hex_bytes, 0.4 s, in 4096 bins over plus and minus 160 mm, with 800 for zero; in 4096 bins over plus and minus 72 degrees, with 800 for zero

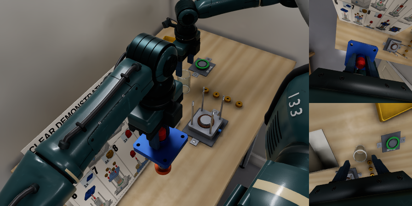R 60 678 738, -1 100 0, 57 0 82, 66. L -22 491 330, 0 100 0, 55 0 83, 27. Base. Camera 794, -5 76 65, 100 6 0

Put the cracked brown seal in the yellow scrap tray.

4687225A5800800800675800800800800800800FFF800800800
